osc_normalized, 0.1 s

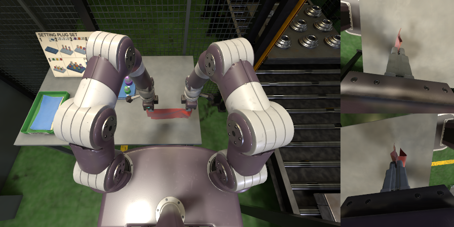R 401 -104 178, 0 1 -100, -100 -4 0, 3. L 396 100 180, 1 0 -100, 100 3 1, 3. Base. Head 0 63. Camera 6 -8 899, 45 0 -89, 0 -100 0

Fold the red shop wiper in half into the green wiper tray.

[0.000, 0.000, 0.000, 0.000, 0.000, 0.000, 0.93, 0.000, 0.000, 0.000, -0.004, 0.000, 0.000, 0.93, -0.008, 0.157, 0.001, 0.000, 0.000]
